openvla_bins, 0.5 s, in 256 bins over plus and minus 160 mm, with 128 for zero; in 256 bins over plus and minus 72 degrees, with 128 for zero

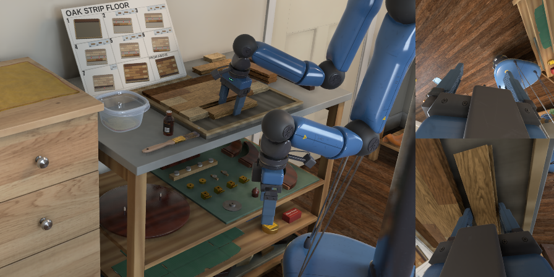R 74 -110 1986, -19 80 57, 64 54 -54, 62. L 145 169 1457, -7 89 45, 7 -45 89, 94. Base. Camera 1626, 7 -89 -45

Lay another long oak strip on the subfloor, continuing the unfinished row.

118 118 137 133 126 133 168 128 128 128 128 128 128 255 128 128 128
